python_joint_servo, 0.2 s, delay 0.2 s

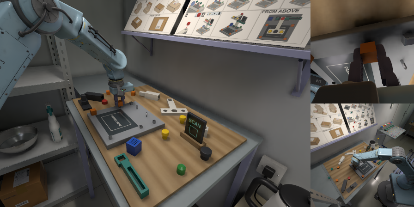R joints -2 42 -10 84 -9 64 -77, 642 -44 61, 0 0 -100, 76 -65 0, 21. Torso joints 464. Camera 43 -358 392, 87 19 -44, 24 -97 5
arm.servo_j([-0.030, 0.735, -0.171, 1.470, -0.162, 1.112, -1.346])
arm.gripper.move(0.021)
torso.move(0.464)

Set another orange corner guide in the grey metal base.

arm.servo_j([-0.028, 0.748, -0.167, 1.481, -0.151, 1.082, -1.338])
arm.gripper.move(0.000)
